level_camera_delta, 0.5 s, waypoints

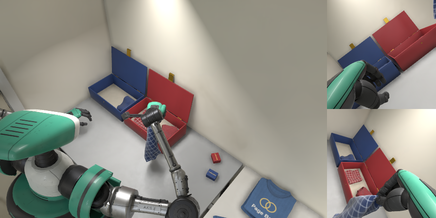R -54 844 738, 1 98 20, 6 -20 98, 0, tips 13 41 125, 17 52 126, 4 48 126, -12 47 122, -27 49 109. L -447 1098 947, 46 84 29, -67 54 -50, 20, tips 15 -29 124, 21 -64 126, 4 -65 125, -13 -65 122, -28 -66 109. Base. Camera 1205, -1 73 69, 100 1 0

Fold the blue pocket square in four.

R459500530501493500500t505526489i502484494m501493497r500501500l500500500 L500501500499500499501t500500501i500500500m500500499r500500500l500500500 B500500500
